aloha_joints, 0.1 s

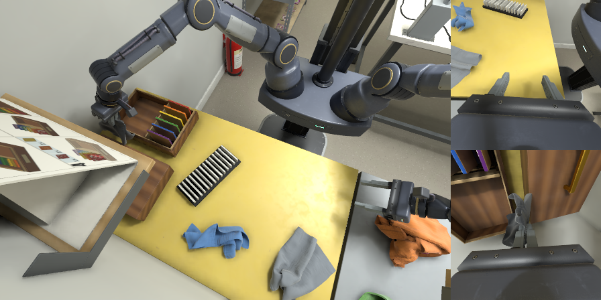R joints 35 40 3 52 -31 56 -113, 552 -641 167, 22 -34 -91, 97 0 24, 3. L joints 25 33 -4 99 31 69 -138, 420 237 104, -3 -79 -62, -100 4 0, 70. Torso joints 470. Base. Camera 740 -70 801, -36 -21 -91, -43 90 -4
[0.440, 0.574, -0.077, 1.737, 0.544, 1.209, -2.409, 0.63, 0.617, 0.702, 0.052, 0.904, -0.549, 0.976, -1.979, 0.03, 0.470, 0.000, 0.000, 0.000]

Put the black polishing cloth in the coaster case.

[0.440, 0.574, -0.077, 1.737, 0.544, 1.209, -2.409, 0.63, 0.636, 0.675, 0.055, 0.971, -0.544, 0.919, -1.971, 0.04, 0.470, 0.000, 0.000, 0.000]
